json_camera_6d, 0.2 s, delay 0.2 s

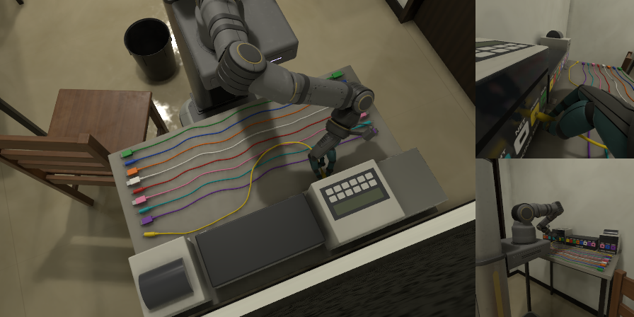R 228 44 957, 20 84 50, -96 26 -5, 0, tips 12 30 104, 13 49 106, 6 38 53. Base. Camera 974, -5 -35 -94
{"arm": {"position": [0.228, 0.044, 0.957], "rotation": [0.176, 0.469, -0.866, -0.963, 0.264, -0.053], "gripper": 0.000, "thumb": [0.012, 0.030, 0.104], "index": [0.013, 0.049, 0.106], "middle": [0.006, 0.038, 0.053]}, "base": [0.000, 0.000, 0.000]}

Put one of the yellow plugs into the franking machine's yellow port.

{"arm": {"position": [0.225, 0.045, 0.957], "rotation": [0.164, 0.467, -0.869, -0.954, 0.299, -0.019], "gripper": 0.002, "thumb": [0.012, 0.029, 0.104], "index": [0.013, 0.050, 0.106], "middle": [0.005, 0.038, 0.053]}, "base": [0.000, 0.000, 0.000]}
